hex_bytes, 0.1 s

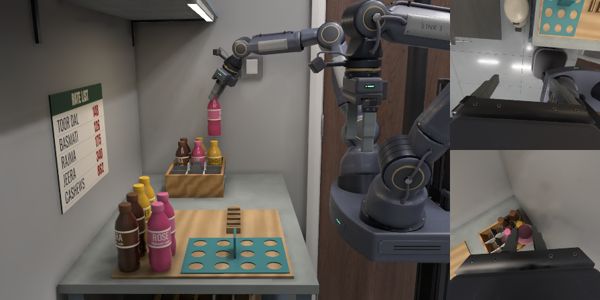R -45 174 1675, -50 82 28, 50 0 87, 28. L 258 174 826, 0 100 0, 5 0 100, 110. Base. Camera 510, 0 23 97, 100 2 0

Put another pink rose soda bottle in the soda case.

7937FD89C800800800D5C800800800800800800000800800800
